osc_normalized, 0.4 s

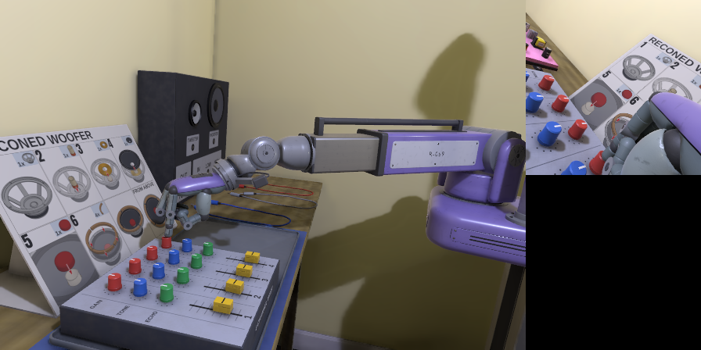R 573 596 77, 18 35 -92, 63 68 37, 0, tips 22 45 80, 18 52 120, 6 36 87, -9 32 78, -19 32 71. Camera 172 1071 332, 42 -88 -22, -89 -44 7

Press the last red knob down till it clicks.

[0.003, -0.108, 0.288, 0.000, 0.000, 0.000, 1.00, 0.000, 0.000, 0.000, -0.004, 0.004, 0.003, 0.000, 0.000, 0.000, 0.000, 0.000, 0.000, 0.000, 0.000, 0.000]
